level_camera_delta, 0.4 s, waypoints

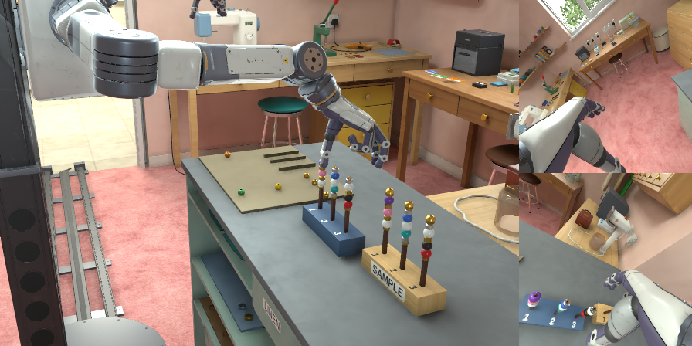R 180 394 1051, 1 100 0, 100 -1 7, 89, tips 15 -6 124, 23 97 126, 6 100 125, -10 40 66, -21 39 60. L -164 206 1893, 0 100 0, -79 0 -61, 96, tips 15 12 123, 21 -106 124, 4 -106 125, -13 -107 122, -28 -104 102. Base. Camera 591, 0 37 93, 100 0 0

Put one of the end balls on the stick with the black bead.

R497500554500479500461t500523500i500481500m500481500r500500500l501500500 L500500500 B500500500
